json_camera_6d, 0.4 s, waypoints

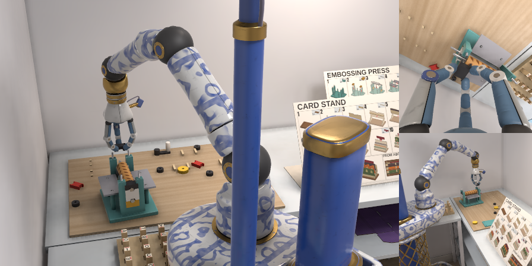R -247 38 1687, 1 90 43, 31 41 -86, 24, tips 0 -26 151, 15 8 147, -15 9 146. Base. Camera 935, -1 -91 -43
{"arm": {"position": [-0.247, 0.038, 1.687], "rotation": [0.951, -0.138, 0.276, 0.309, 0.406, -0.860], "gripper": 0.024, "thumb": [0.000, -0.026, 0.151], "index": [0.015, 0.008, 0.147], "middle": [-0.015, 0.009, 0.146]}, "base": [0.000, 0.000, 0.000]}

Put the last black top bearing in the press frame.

{"arm": {"position": [-0.247, 0.060, 1.701], "rotation": [0.951, -0.128, 0.281, 0.308, 0.440, -0.844], "gripper": 0.010, "thumb": [0.000, -0.017, 0.148], "index": [0.013, 0.002, 0.145], "middle": [-0.014, 0.003, 0.145]}, "base": [0.000, 0.000, 0.000]}
